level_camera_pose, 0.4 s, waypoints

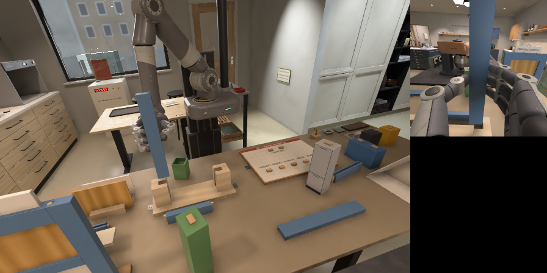R -191 273 528, 25 0 -97, -97 0 -25, 34, tips 0 -30 175, 30 27 178, 0 27 178, -30 27 178. Base. Camera 554, -4 47 88, 100 9 0
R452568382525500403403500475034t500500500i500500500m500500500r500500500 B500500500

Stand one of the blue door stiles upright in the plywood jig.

R453582382525499403403500475020t500522492i500487496m500487496r500487496
